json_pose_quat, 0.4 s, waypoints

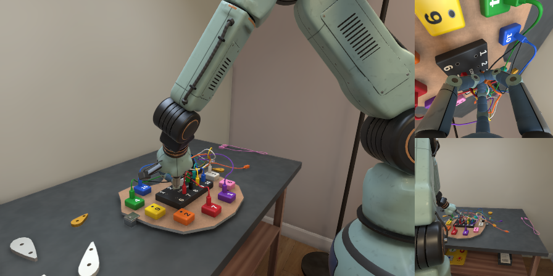R 461 92 841, 42 -42 -80, 62 -52 59, 2, tips 0 -6 143, 11 2 144, -10 1 144. Base. Camera 34 569 1143, 53 -80 -27, -83 -56 3
{"arm": {"position": [0.461, 0.092, 0.841], "rotation": [0.294, 0.864, 0.395, 0.109], "gripper": 0.002, "thumb": [0.000, -0.006, 0.143], "index": [0.011, 0.002, 0.144], "middle": [-0.010, 0.001, 0.144]}, "base": [0.000, 0.000, 0.000]}

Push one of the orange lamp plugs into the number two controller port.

{"arm": {"position": [0.463, 0.091, 0.835], "rotation": [0.289, 0.865, 0.392, 0.117], "gripper": 0.019, "thumb": [0.000, 0.011, 0.132], "index": [-0.017, -0.010, 0.124], "middle": [0.018, -0.011, 0.123]}}
